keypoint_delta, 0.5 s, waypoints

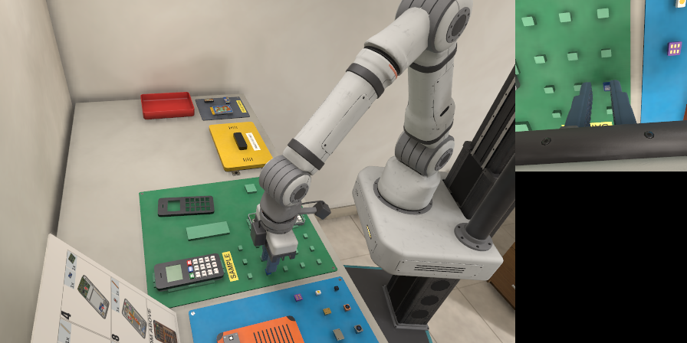R 83 614 472, -1 100 1, 29 1 -96, 20. Camera 645, 6 62 78, 100 -9 0

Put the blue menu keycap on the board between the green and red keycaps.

R498508490499500499499499499
